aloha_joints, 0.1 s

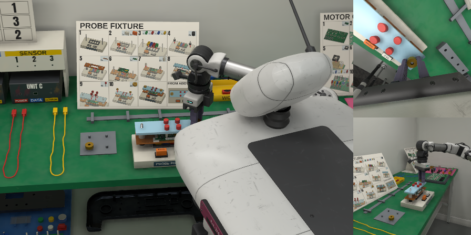R joints 66 106 -78 110 -71 95 6, 681 -64 109, 0 0 -100, 65 -76 0, 25. Torso joints 505. Camera -642 568 1205, 74 -32 -60, -37 -93 3
[1.154, 1.849, -1.370, 1.927, -1.244, 1.655, 0.104, 0.22, 0.505]

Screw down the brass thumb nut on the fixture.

[1.163, 1.888, -1.394, 1.930, -1.219, 1.615, 0.415, 0.20, 0.505]
